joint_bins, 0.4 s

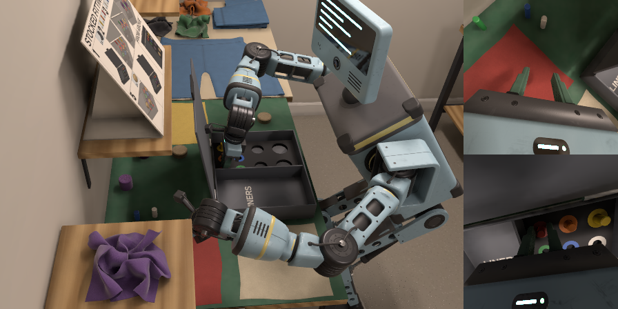R joints 137 12 -97 92 -91 83 -100, 545 1 35, 21 0 -98, 0 -100 0, 24. L joints 121 48 -70 70 103 -77 -41, 682 307 88, 29 -49 -82, -87 -49 -1, 45. Torso joints 261. Base. Camera 678 1140 1126, -10 -73 -67, -99 10 3

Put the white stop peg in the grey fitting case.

130 128 129 128 130 130 128 69 128 128 128 128 128 128 128 104 128 128 128 128
